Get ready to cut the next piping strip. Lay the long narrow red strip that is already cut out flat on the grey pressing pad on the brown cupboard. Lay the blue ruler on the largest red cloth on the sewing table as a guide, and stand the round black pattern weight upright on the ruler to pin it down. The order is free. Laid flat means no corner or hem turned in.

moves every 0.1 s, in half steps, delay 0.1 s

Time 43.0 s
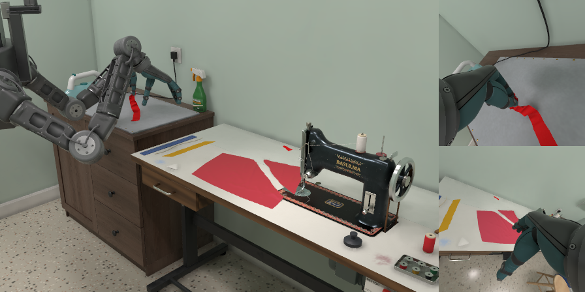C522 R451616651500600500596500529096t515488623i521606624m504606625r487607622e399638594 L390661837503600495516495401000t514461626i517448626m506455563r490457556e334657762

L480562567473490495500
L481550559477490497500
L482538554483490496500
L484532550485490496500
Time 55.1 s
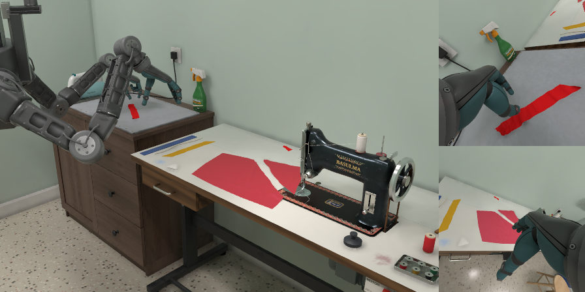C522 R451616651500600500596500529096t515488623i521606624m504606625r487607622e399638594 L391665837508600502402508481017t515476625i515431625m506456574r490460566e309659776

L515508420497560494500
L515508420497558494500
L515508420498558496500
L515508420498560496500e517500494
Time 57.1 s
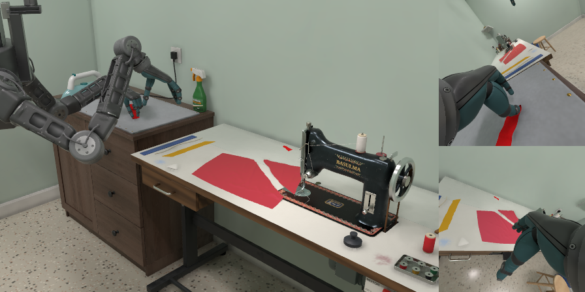C522 R451616651500600500596500529096t515488623i521606624m504606625r487607622e399638594 L397678802522596482426529561017t515476625i515431625m506456574r490460566e310663770

L499514488
L499508494
hold
hold
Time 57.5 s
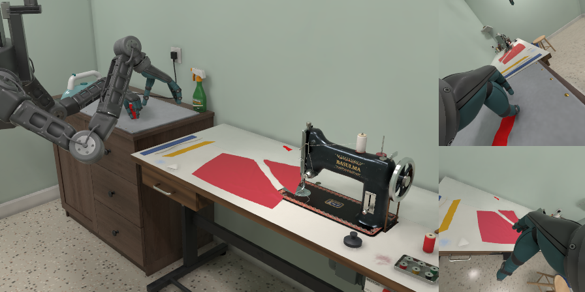C522 R451616651500600500596500529096t515488623i521606624m504606625r487607622e399638594 L397680801522596482426528562016t514475624i515431625m506456574r490460566e309665769

L499490494502500502500t501501500
L501472492505500507500
L503450494512500515500
L506436497519500524500
L506432497523500527500e506456552
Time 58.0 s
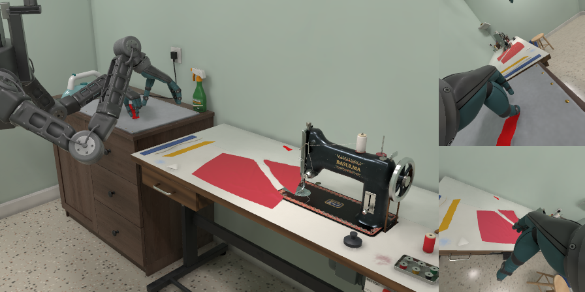C522 R450616651500600500596500529096t515488623i521606624m504606625r487607622e399638594 L396675800517597486425522563017t515475624i515431625m506456574r490460566e309663770

L504440498521500526500e501450558
L500464498514500516500e499464540
hold
L500500498
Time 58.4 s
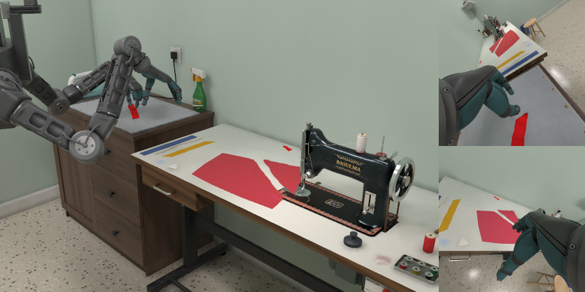C522 R451616651500600500596500529096t515488623i521606624m504606625r487607622e399638594 L397664800501600500423501564017t515476624i515431625m506456574r490460566e310655780

hold
hold
Lt500501500i500498500
Lt500508502i499489502
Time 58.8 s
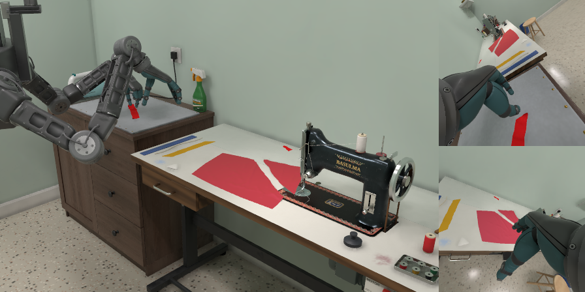C522 R451616651500600500596500529096t515488623i521606624m504606625r487607622e399638594 L397664800500600500423500564017t515476624i515431625m506456574r490460566e310655780

Lt499521502i499477501
Lt500530500i500470499
Lt501528497i501476497
Li501486497
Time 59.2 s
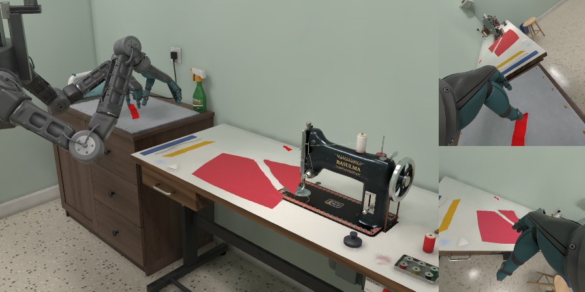C522 R451616651500600500596500529096t515488623i521606624m504606625r487607622e399638594 L397664800500600500423500564048t514495627i514408627m506456574r490460566e310655780

Lt500508498
hold
hold
L518508482t500488501i500512501
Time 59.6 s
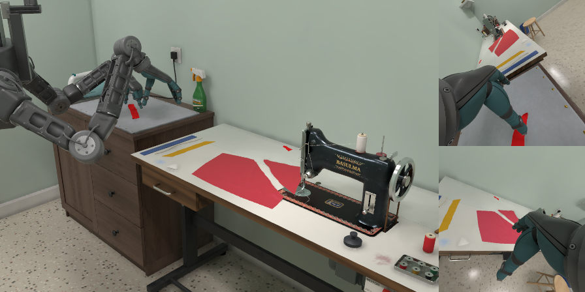C522 R451616651500600500596500529096t515488623i521606624m504606625r487607622e399638594 L397664800500600500423500564071t515512623i515395624m506456574r490460566e310655780

L536516462500502500500
L557524439500504500500t500486499i500512499
L570528427500504500500t500489494i500512489
L577532420500504500500t500488487i501514483
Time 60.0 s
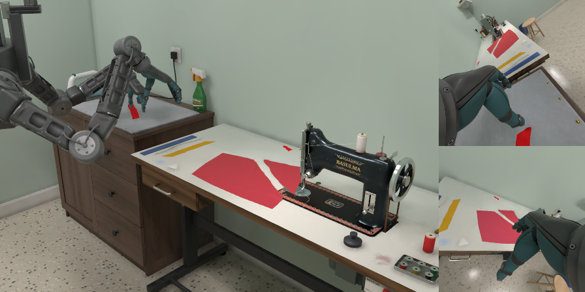C522 R451616651500600500596500529096t515488623i521606624m504606625r487607622e399638594 L404667792500600500424500565050t515498624i515410624m506456574r490460566e314656778

L577532418500504500500t501489485i501510485
L577532418500504500500t500496491i500502493
L577532417500504500500t499498497i499499500
L579532416500504500500t500497499i500502500m500500499r500500499
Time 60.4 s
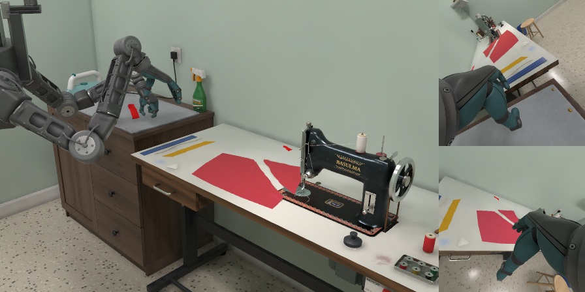C522 R451616651500600500596500529096t515488623i521606624m504606625r487607622e399638594 L420674775499600500426500567032t516486609i516422608m506456574r490460566e324657771

L577532418500504498500t500497497i500501499m499500500r500500501
L577532420500504498500t500499500i500502499m500500499r500500499
L574532423502504498500t500497500i501504498m500500497r500500497
L563526432t500500499i500500499m500500501r500500501
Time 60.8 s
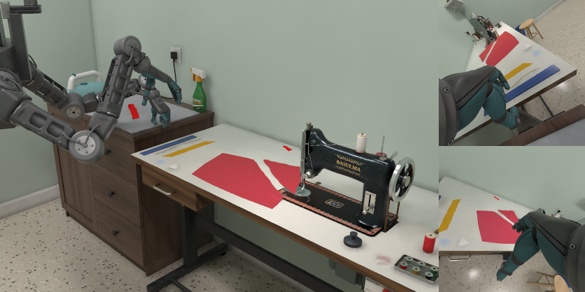C522 R451616651500600500596500529096t515488623i521606624m504606625r487607622e399638594 L435680759499600499428500570029t515484608i516423608m506456574r490460565e335656763

L548520448500502498500r500500501
L527512471m500500502r500500502
hold
L500500500500500500500
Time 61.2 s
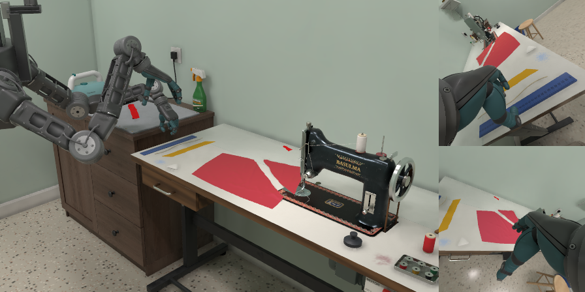C522 R451616651500600500596500529096t515488623i521606624m504606625r487607622e399638594 L444684750500600500429500571029t516483607i516423607m506456574r490460566e342653757

hold
hold
L498520502
L496540502
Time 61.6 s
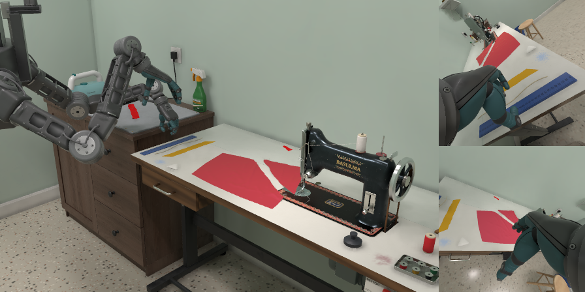C522 R451616651500600500596500529096t515488623i521606624m504606625r487607622e399638594 L444684750500600500429500571029t516483607i516423607m506456574r490460566e343653757

L492558503
L494556501
L496546500
L498534500502498500500
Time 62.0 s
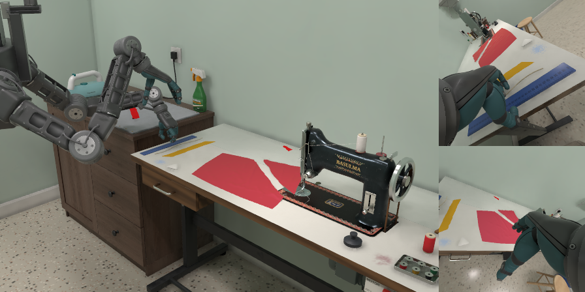C522 R450616651500600500596500529096t515488623i521606624m504606625r487607622e399638594 L443694750500600500429500571029t516483607i516423607m506456574r490460566e341655756

L498524500
L500520500
L500512500
hold
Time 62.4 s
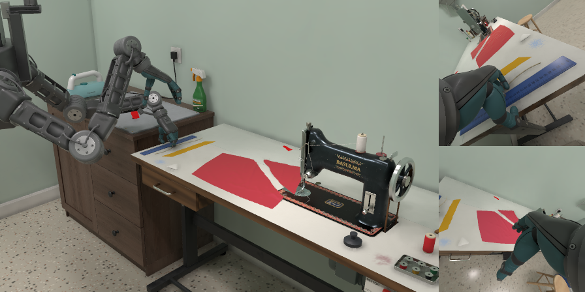C522 R451616651500600500596500529096t515488623i521606624m504606625r487607622e399638594 L442699750500600500429500570029t516483607i516423607m506456574r490460566e340657755

Li500499501
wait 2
Lt501495500i500504501
hold
Li501505501
L498504502500500500500t500497500i500505501
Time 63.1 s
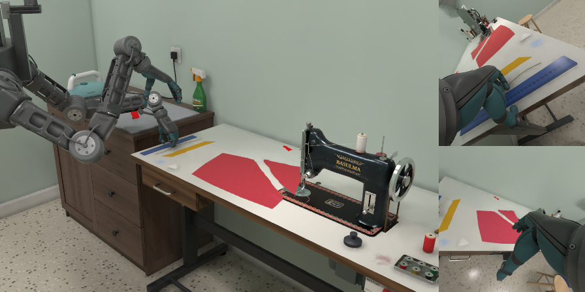C522 R451616651500600500596500529096t515488623i521606624m504606625r487607622e399638594 L443699750500600500429500570024t516480607i516426607m506456574r490460566e340657755

Li500505501
Li500505501
Lt501498500i501505501
Lt501497500i501505501
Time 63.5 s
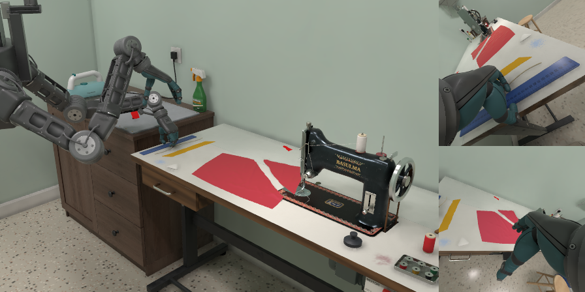C522 R451616651500600500596500529096t515488623i521606624m504606625r487607622e399638594 L443699750500600500429500570018t516477607i517432607m506456574r490460566e340657755

Lt500499499i500501499
L496506500t500497498i500503498m500500497r500500497
hold
Lt500496499i500505499m500500497r500500497
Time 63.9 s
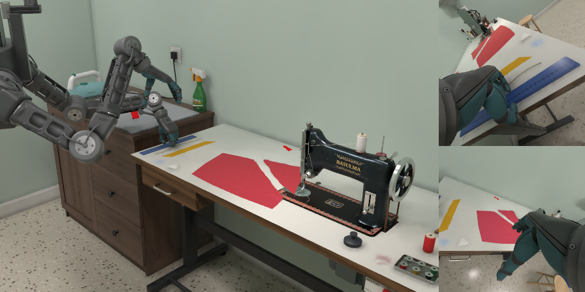C522 R451616651500600500596500529096t515488623i521606624m504606625r487607622e399638594 L443699750500600500429500570018t517477606i517432607m506456573r490460564e340657755

L498500500i501505499m500500497r500500497
L498494500
L498488500m500500497r500500497
L500482500
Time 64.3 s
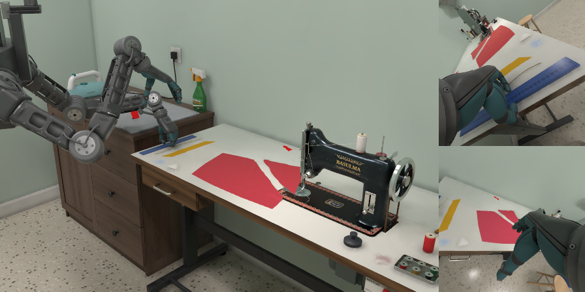C522 R451616651500600500596500529096t515488623i521606624m504606625r487607622e399638594 L442698750500600500429500570017t517476607i517432608m506456569r490460561e340657755

L500476500m500500497r500499498
L500470500
L500458500m500500497r500499498
L500444500
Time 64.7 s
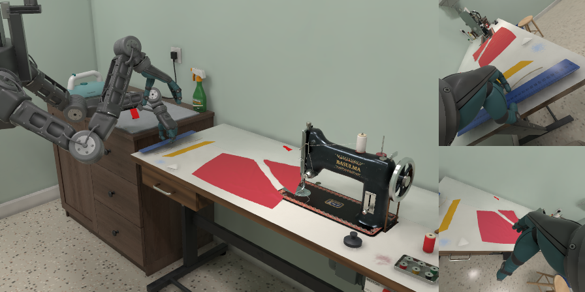C522 R451616651500600500596500529096t515488623i521606624m504606625r487607622e399638594 L442693750500600500429500570017t517476607i517432608m506456566r490459559e340656756

L502436500
L502440500
L500454500
L500476500
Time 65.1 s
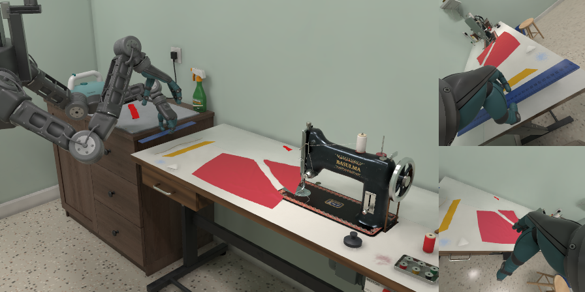C522 R451616651500600500596500529096t515488623i521606624m504606625r487607622e399638594 L443682750500600501429500570017t517476607i517432608m506456564r490458557e341654757

hold
hold
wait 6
B501498500
B504493502
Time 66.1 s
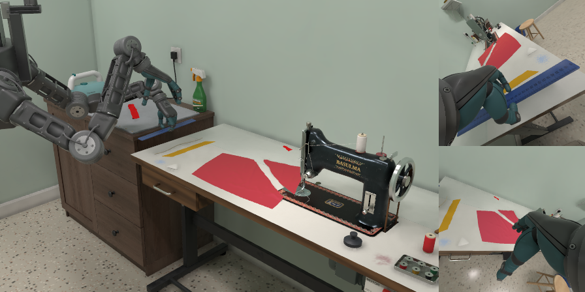C522 R451616651500600500596500529096t515488623i521606624m504606625r487607622e399638594 L442680750500600500429500570017t517476607i517432608m506456564r490458557e342653758

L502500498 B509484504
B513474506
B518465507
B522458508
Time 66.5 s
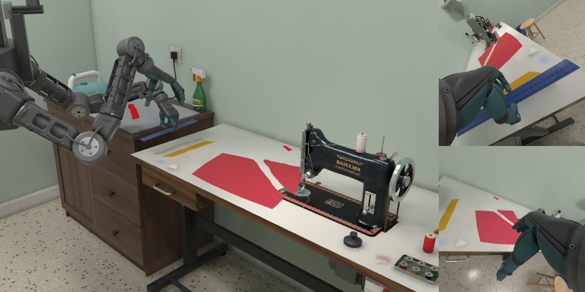C522 R455616649500600500595500530096t515488623i521606624m504606625r487607622e404638591 L446680748500600501428500569017t517476607i517432608m506456564r490458557e345653754

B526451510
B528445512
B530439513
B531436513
